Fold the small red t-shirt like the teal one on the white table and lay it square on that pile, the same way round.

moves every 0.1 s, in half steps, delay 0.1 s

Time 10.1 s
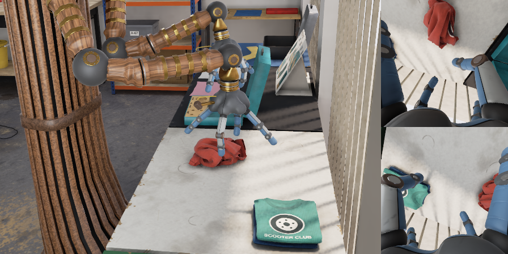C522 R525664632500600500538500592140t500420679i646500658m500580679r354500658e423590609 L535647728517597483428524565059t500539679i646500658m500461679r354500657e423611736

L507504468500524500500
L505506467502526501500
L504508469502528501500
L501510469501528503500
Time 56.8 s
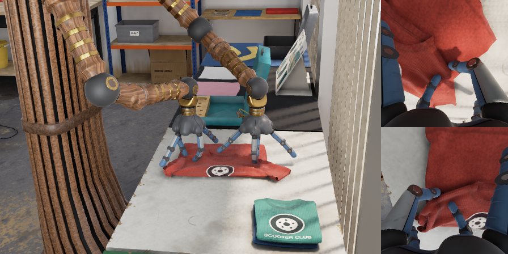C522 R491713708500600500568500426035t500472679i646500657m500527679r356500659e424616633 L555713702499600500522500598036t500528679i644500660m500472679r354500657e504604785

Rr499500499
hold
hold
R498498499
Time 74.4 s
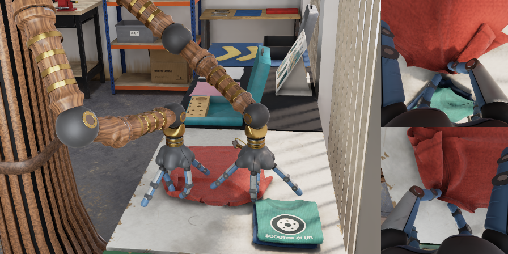C522 R480711636500600500568500426026t500477678i645500658m500523678r356500659e421614554 L546711628500600500522500598029t500525679i643500661m501476679r354500658e482592696

Rt500518490i492500507m500474484r508500506 Lm499500501
Rt500510494i492500506m500485491r508500506
Rt500502500i492500506m500497499r508500506 Li505500496
Rt500498502i492500506m500501502r508500506
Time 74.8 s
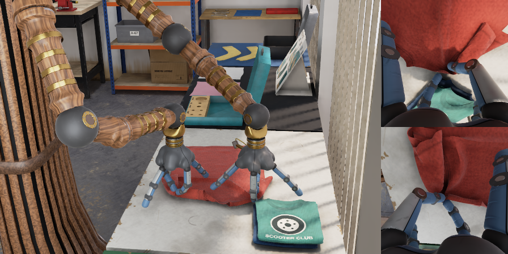C522 R480711636500600500568500426000t500488672i636500666m500508670r364500666e421614554 L546712627500600500522500598028t500524679i644500660m501477679r354500657e482592695

Rt500496503i492500505m500505504r508500505 Li503500497
Rt500497503i492500505m500505505r508500505 Li500500499m498499500
Rm500505505r507500504 L497498505
Rt500499502i496500502m500504503r505500503
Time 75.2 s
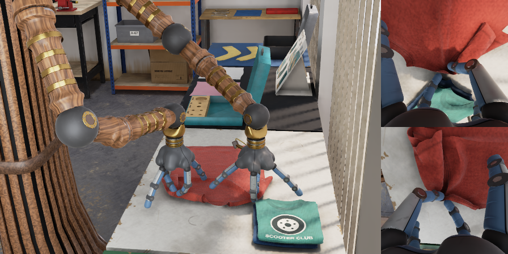C522 R480711636500600500568500426009t500485676i627500672m500513675r373500672e421614554 L546712628500600500522500598028t500524679i645500657m500476679r354500657e482592696

Ri499500500m500502502r501500500 Li501500500
Rt500499501i504500498m500502501r495500497 Li500500501
Rt500499501i508500495m500502501r491500494 Li500500501m500499500
Rt500499501i509500494m500502501r490500494
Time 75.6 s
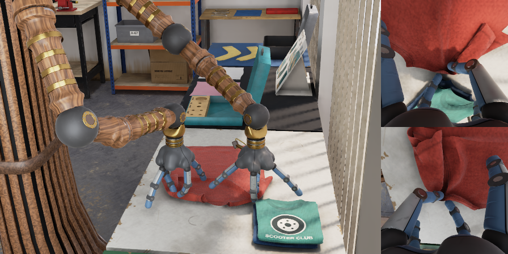C522 R480711636500600500568500426012t500483677i630500670m500515677r371500670e421614554 L546712628500600500522500598028t500524679i647500657m499476679r354500657e482592696

Rt500499501i508500494m500502501r491500494
Ri507500495r493500495
R499490502t500498500i505500496m500503501r495500496 L496488502t500505500m500493500
R497474501t500494500i506500496m500507501r494500495 L496472502m500491500
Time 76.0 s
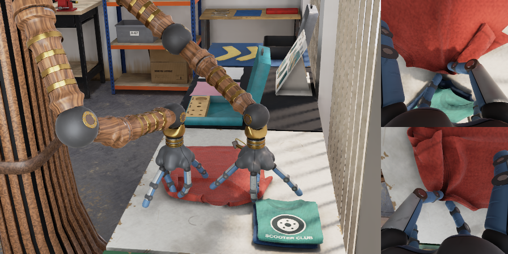C522 R480711636500600500568500426015t500482678i638500664m500517678r362500664e421614554 L546711628500600500522500598030t500525679i645500659m499475679r354500657e483592696

R498456499t500489500i507500494m500511501r493500494 L496454502t500505500m501494500e518488527
R498440499t500490501i506500495m500511501r493500495 L499438502t500502500m501498500
R495438504499498502500i503500497 L496438517
R491452510499494502500i503500497 L490450539499498502500m500501500
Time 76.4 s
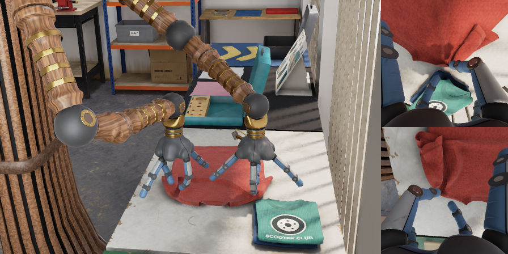C522 R479699635500600500568500427038t500471679i642500661m500528679r354500657e421612551 L546699628501600500522500598041t500530679i645500659m500469679r354500657e486591707

R489462519500492500500t500499500i505500496e518492498 L488462557
R486466524500492500500 L487466566500496500500
R486466524500490500500 L487466566502496501500
R487466523500490500500i501500499 L487466566
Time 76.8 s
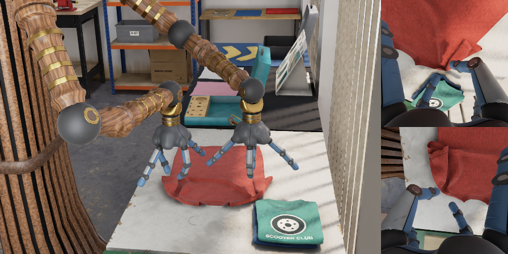C522 R477691640500600501574500432040t500470679i646500657m500530679r355500659e424610550 L543690643501600500519500598040t500530679i645500659m500470679r354500657e486595725

R487468520499492502500 L487468566501498503500e497504565
R485468522499492502500 L487470566501496503500e495502564
R487468523500490500500 L490468565502496501500e491502559
R487466523500490500500 L488468564502496501500e488502557
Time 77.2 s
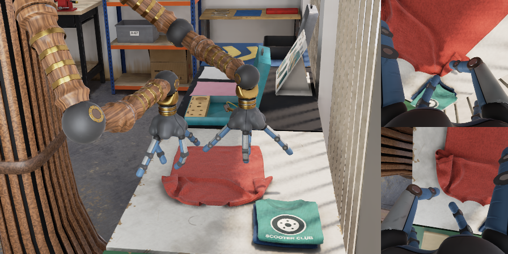C522 R474684644500600500578500437040t500470679i646500657m500530679r355500659e427610551 L540684657501600500517500599040t500530679i645500659m500470679r354500657e483597741

R485466522500490500500 L488466564
R485468522500490500500 L488466564501498503500
R485468522500492500500 L488466564501496503500
R487468523500492500500 L486468563502496501500
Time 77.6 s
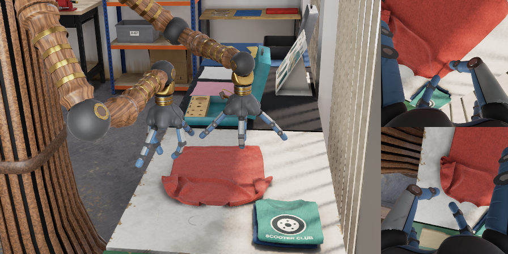C522 R472677649500600500582500442040t500470679i646500657m500530679r355500659e430610553 L538677669500600500515500599040t500530679i645500659m500470679r354500657e479598755

R488472521500492500500 L489472555
R490478515500494500500 L491478542500498500500
R493486507500496500500 L493486524
hold
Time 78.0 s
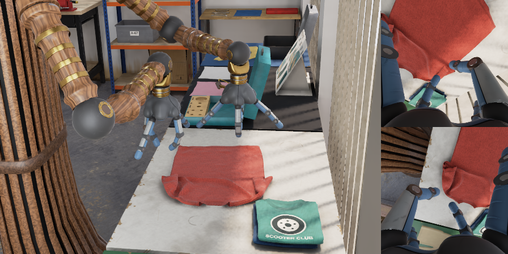C522 R470673652500600500584500446040t500470679i646500657m500530679r355500659e432610555 L536673678501600499513501599040t500530679i645500659m500470679r354500657e475598763

hold
hold
hold
hold
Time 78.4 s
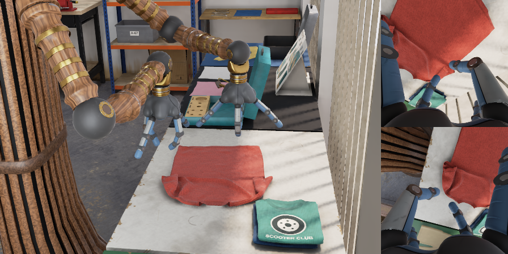C522 R470673652500600501584500446040t500470679i646500657m500530679r355500659e432610555 L536673678500600500513500599040t500530679i645500659m500470679r354500657e475598763

L498498499
L499500497
hold
L498498499
hold
R498500499t500504500m500496500 L496498502500498500500t500498500m500502500
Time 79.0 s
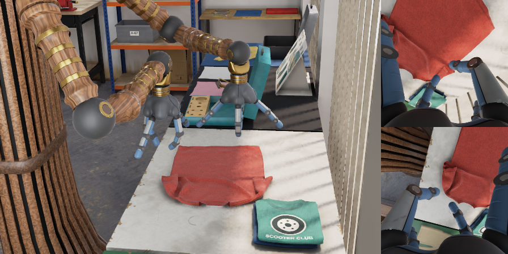C522 R470673652500600501584500446040t500470679i646500657m500530679r355500659e432610555 L537673678500600500513500599040t500530679i645500659m500470679r354500657e475598763

R499504502500498500500t500504498i499500501m500493497r500500499 L487502513500494500500t500494498i500500499m500508497r502500502e494500508
R501508503t500514493i496500504m500479489r502500502 L476506525500488500500t500498500i501500499m500502500r499500500
R501512506500496500500t500502499i499500500m500497498r499500499 L463512540500480500500t500493497i500500499m500510496r503500503
R502514508498494499500t500510496i498500502m500487494r499500499 L453514548500476500500t500502501i503500497m500498501r499500499
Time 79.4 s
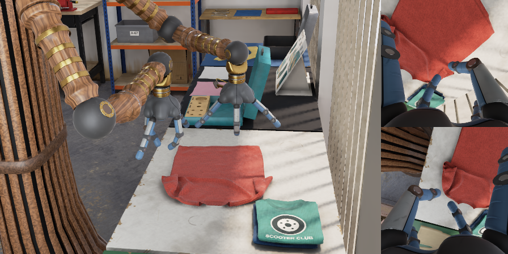C522 R470674652500600501585501447019t500479675i644500659m500518674r358500661e432609556 L533674681500600500507500600032t500526678i642500661m500474678r354500658e470600767

R503516509498492499500t500515491i496500503m500479487r502500502 L453516552500474500500i505500496
R503516509500492500500t500497502i504500496m500504503r497500497 L453516552502472501500i503500497
R504516508500496500500t500502500i503502497m500497499r499500499e514496505 L451518551501474503500i506500494
R508516506500498500500t500487508i506504495m500519511r495500495e511498505 L448518552501474503500i509500492
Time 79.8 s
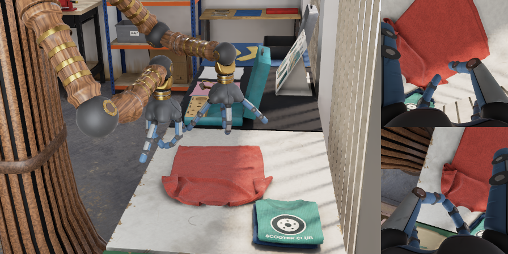C522 R471678655499600500589500453005t500485673i637495665m500510671r358500661e435609557 L524678693501600500486501599034t500527679i636499666m500473678r354500657e455607775

R510514507501498498500i508505494r497500497 L447518551502474501500i515501488m500499501
R511514505501500498500i510507492 L445518550502476501500i516503488e438516531
R511514505501504498500i514511489 L443518549502478501500
R514514505502506497500i517514487 L442518550502478501500i519505485
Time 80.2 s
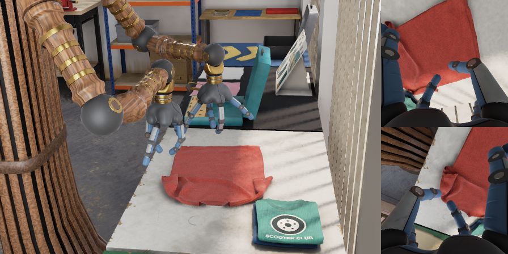C522 R471682656499600499592500460028t500476679i634491666m500524678r355500658e437609559 L514681704500600499465501594036t500528679i634499667m500472679r354500657e440612782

R506516509503502499500i510506492 L450518553502476501500i509501492
R504516508501498498500i501501499 L451518554502474501500i501500499
R503516507500496500500i497499502 L453516552502474501500i500499500
R503516507500494500500 L451516551502474501500i498499502
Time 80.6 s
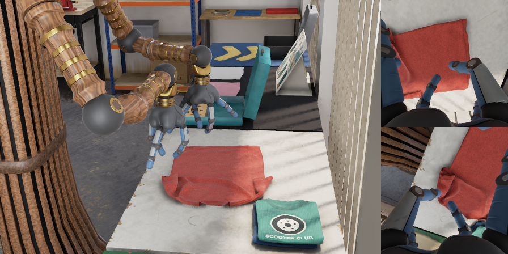C522 R474685658500600500592500461030t500475679i648501656m500525679r354500658e437610561 L502685716501600499448501585036t500528679i648501656m500472679r354500657e424613788

R503516509501494498500i499499501 L453516552502474501500
R504518508501494498500 L453520548501474503500e457482536
R503528509500494500500 L454532539501474503500e480468547
R504540515500494500500 L455544530500474500500e496464548
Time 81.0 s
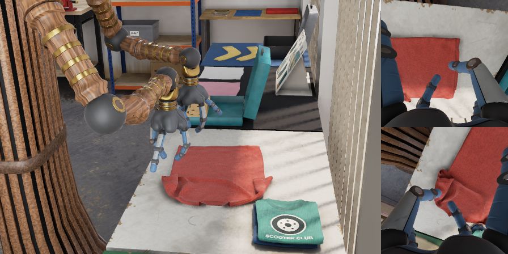C522 R475691661500600500594500466030t500475679i646500657m500525679r354500658e439610564 L491691727500600500430500572036t500528679i646500657m500472679r354500657e414609796

R506548516500496500500 L458550527500474500500e501464544
R504548515501496498500 L460552524499474502500e507464536
R501552513501496498500 L465554520499478502500e508474524
R501552510501496498500 L473552515500484500500e512484515
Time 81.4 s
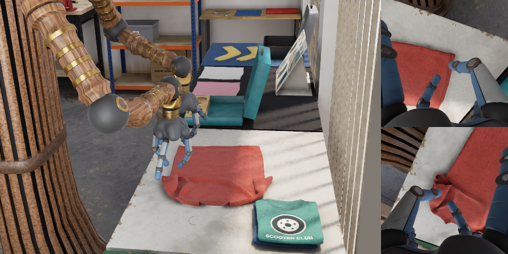C522 R476700664500600500595500468030t500475679i646500657m500525679r354500658e439612569 L484702732500600500419500558036t500528679i646500657m500472679r354500657e414602804

R501546503 L484544509500492500500e523486508
R500534500 L494534501e522494500
R498524499 L498522496e513504495
R498516499 L497514498
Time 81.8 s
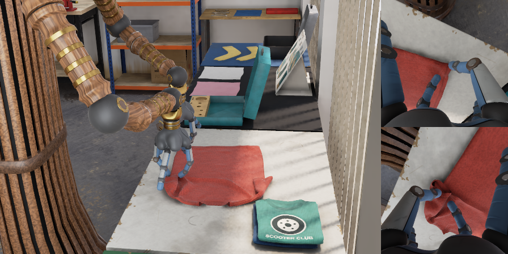C522 R477710665500600500595500470030t500475679i646500657m500525679r354500658e438614572 L481711734500600500416500554036t500528679i646500657m500472679r354500657e417601805

R497508498 L498508499
R497506498 L498508499
R499506497 L498506499
hold
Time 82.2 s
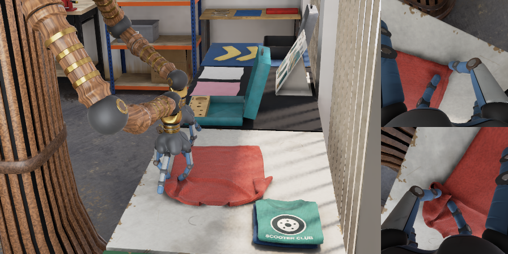C522 R476712665500600500595500470030t500475679i646500657m500525679r354500658e438615572 L481713734500600500416500554036t500528679i646500657m500472679r354500657e417601805

R498500499 L498500499
hold
R498500499
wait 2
Rt500503500m500497500 L497502498t500497500m500504500
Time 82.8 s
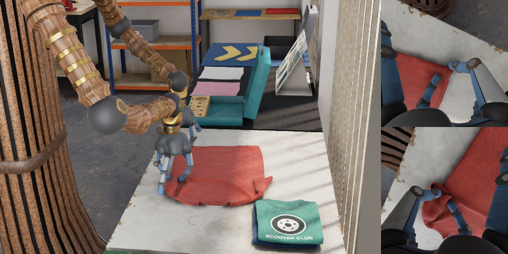C522 R477713665500600500595500470030t500475679i646500657m500525679r354500658e438615572 L481714734500600500416500554036t500528679i646500657m500472679r354500657e417601805

R498500499t500505500m500495500 Lt500495500m500506500
L498502499t500495500
Rt500505500m500495500 L498502499t500495500m500505500
Rt500505500m500495500 Lt500495500m500505500
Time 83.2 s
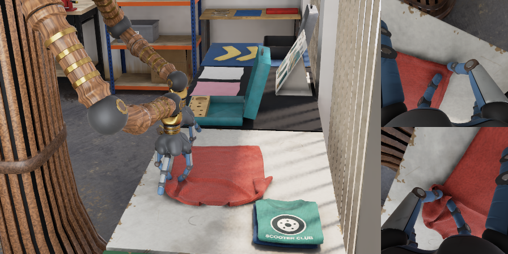C522 R477713665500600500595500470020t500481679i646500657m500520679r354500658e438615572 L481714734500600500416500554024t500522679i646500657m500479679r354500657e417602804

Rt500505500m500495500 Lt500495500
R497500498t500505500m500495500 Lt500495500m500504501
Rt500505500m500494500 Lt500495500m500504501
Rt500505500m500494500 Lt500495500m500504501
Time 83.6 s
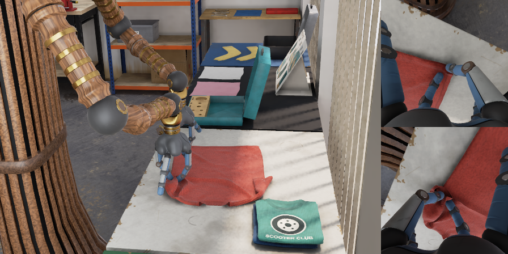C522 R476713665500600500595500470008t500487679i646500657m500514679r354500658e438615572 L481714733500600500416501554012t500516679i646500657m500484679r354500657e417602804

Rt500505500m500494500 Lt500495500m500505500
Rt500505500m500494499 Lt500495500m500505500
Rt500506500m500492501 Lt500495500m500505500
Rt500507500m500491500 Lt500494500m500505500
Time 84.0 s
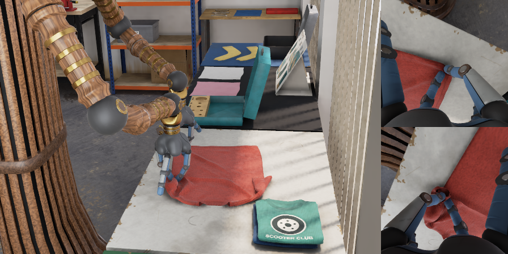C522 R476713665500600500595500470001t500490681i646500657m500511682r354500658e438615572 L481714733500600500416501554001t500510679i646500657m500490679r354500657e417602804

Rt500504498m500490498 Lt500494499m500501500
Rt500517490i496500503m500474486r503500503 Lt500495499m500502499
Rt500529480i493500506m500456471r507500506 Lt500485491i498500502m500520488r504500503
Rt500538472i492500506m500445456r508500506 Lt500474482i494500505m500536474r507500506
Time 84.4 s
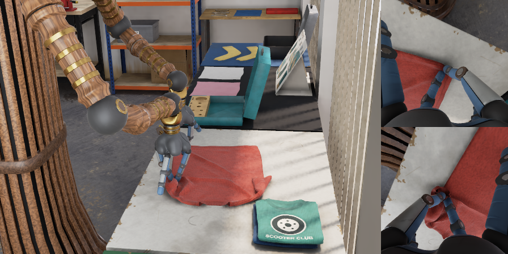C522 R476713665500600500595500470000t500490681i643500660m500509683r357500660e438615572 L481714734500600500416500554000t500509681i646500658m500489680r355500658e417602804

Ri492500506r508500506 Lt500466474i491500508m500546461r508500506
Ri492500506r508500506 Li491500507r508500506
R498500499i492500505r508500505 Lt500467474i492500506r508500506
R497492498i492500505r508500505 L498498499i492500506r508500505
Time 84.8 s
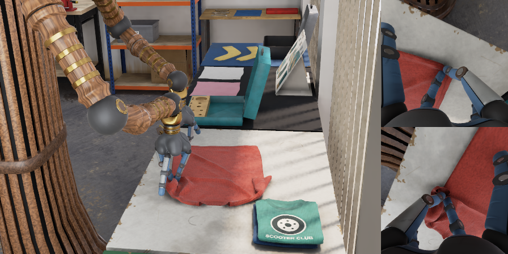C522 R477713665500600500595500470000t500490682i633500667m500508683r367500667e438615572 L481714733500600500416500554000t500508680i636500666m500490679r364500665e417602804

R497482498i492500505r508500505 L498494499i492500505r508500505
R495470497i492500505r508500505e508490491 L500488500i492500505r508500505
R492460497i492500504r508500505e511488488 L501482498r508500504
R493456493i492500504r509500504 L501480498i493500504r507500504
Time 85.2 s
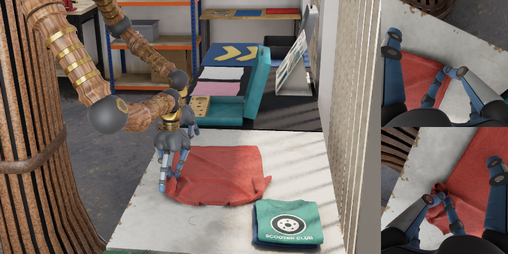C522 R476707665500600500595500470000t500490682i624500673m500508683r376500673e439613570 L482712734500600500416500554000t500509680i627500672m500490679r374500671e417601805

R492458490i493500504r508500504 L502480497r507500504
R493458488 L504480498i495500503
R495458487i496500502 L506484499i496500502r505500503
R496460485 L504484501r505500503
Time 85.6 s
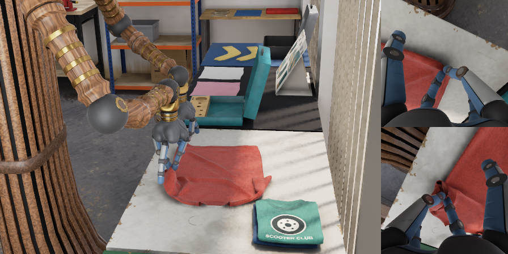C522 R475696662500600500595500470000t500490682i616500677m500508683r384500677e439611566 L483708733500600500416500554000t500509680i620500675m500490679r381500675e418600806

R496462485 L503484499
R496468488e509488487 L503488499i498500500
R497476491 L501490498
R496488495 L499494497i498500501
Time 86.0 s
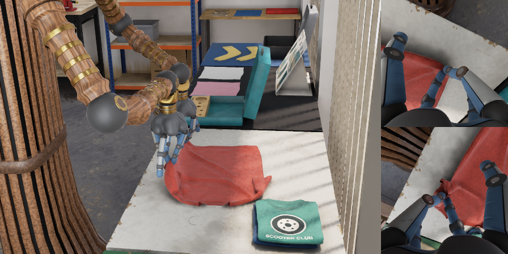C522 R475690660500600500595500470000t500490682i615500677m500508683r384500677e440609562 L484705734500600500416500554000t500509680i618500676m500490679r384500677e418599807

Li498500501
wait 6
R498498499
L498498499
hold
hold
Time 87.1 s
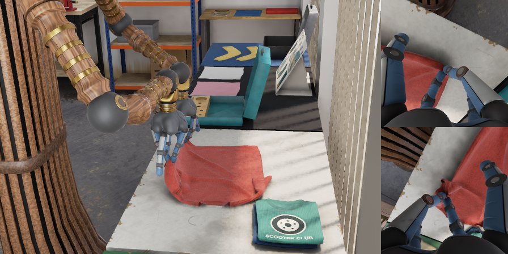C522 R475690660500600500595500470000t500490681i615500677m500508683r384500677e440609562 L484705734500600500416500554000t500509680i616500677m500491679r384500677e419599807

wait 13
R499498497
R503490495500502500500 L503496499
R510482492500506500500 L508492498
R516472487500512500500 L514488497
R523464484500516500500 L519484496
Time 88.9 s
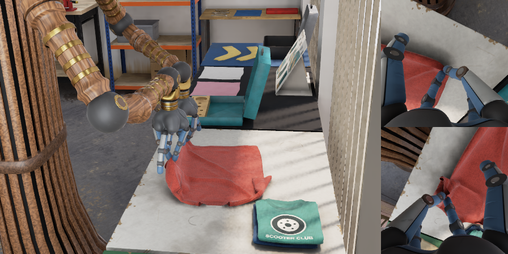C522 R477687659500600500594500465000t500490681i615500677m500508683r384500677e440609562 L486704734500600500416500554000t500509680i616500677m500491679r384500677e420599806

R529466486500516500500 L521486497
R532474488500516500500 L524488497
R538484490500518500500e510496507 L524492497
R544492491500520500500e512496511 L524494497
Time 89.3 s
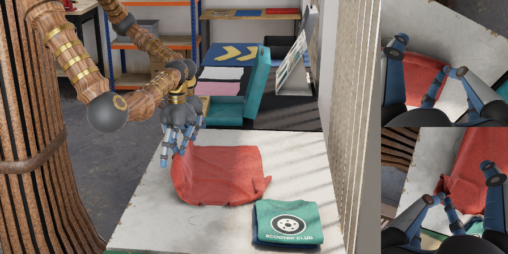C522 R485681656500600500588500453000t500490681i615500677m500508683r384500677e441608562 L491702733500600500416500554000t500509680i616500677m500491679r384500677e423599805

R546496492500520500500 L524496497
R544500491501518498500 L524496497
R542510492499516497500 L521500497
R539522492499514497500 L516508498
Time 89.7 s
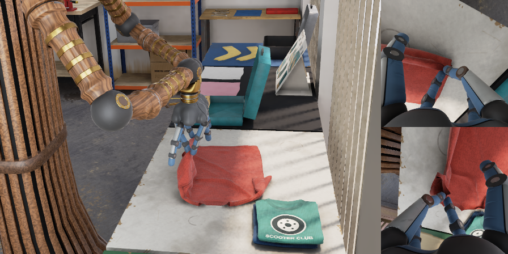C522 R496682655500600500580500440000t500491681i615500677m500508683r384500677e442609565 L497702733500600500416500554000t500509680i616500677m500491679r384500677e427599804

R538526494501514498500 L514510497
R538526494501514498500e513500516 L514510497
R539526495501514498500 L515510496
R539526495501514498500 L515508496
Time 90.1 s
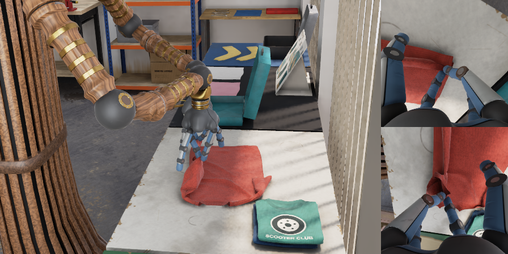C522 R505689654499600500573501432000t500491681i615500677m501508683r384500677e444609569 L501705733500600500416500554000t500509680i616500677m500491679r384500677e430601802

R537528496501512498500 L514508497
R535528495499512497500 L513508499
R531532494499510497500 L511510498
R528536495501508498500e515496520 L508508498
